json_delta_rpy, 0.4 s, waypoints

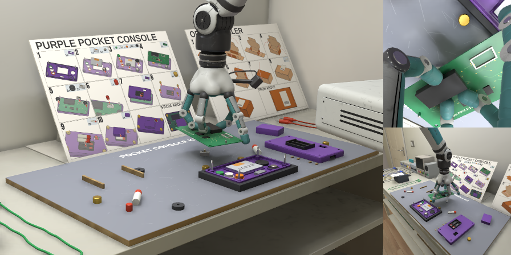R 541 199 75, 0 0 -100, -5 100 0, 28, tips 0 -23 132, 92 -30 144, 12 18 132, -13 18 132, -92 -30 144. Base. Camera -617 859 424, 86 -45 -25, -46 -89 2

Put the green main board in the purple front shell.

{"arm": {"position": {"x": -60.3, "y": 3.6, "z": -0.2}, "rotation": {"roll": 0.4, "pitch": 0.0, "yaw": 48.5}, "grip": 0.09, "thumb": {"thumb_x": 0.0, "thumb_y": 3.5, "thumb_z": -2.0}, "index": {"index_x": -1.4, "index_y": 1.0, "index_z": 0.8}, "middle": {"middle_x": 0.0, "middle_y": -5.0, "middle_z": -3.0}, "ring": {"ring_x": 2.2, "ring_y": -3.8, "ring_z": -2.4}, "little": {"little_x": 2.2, "little_y": 1.1, "little_z": 1.1}}, "base": {"forward": -0.1, "left": 0.1, "turn_left": 0.0}}
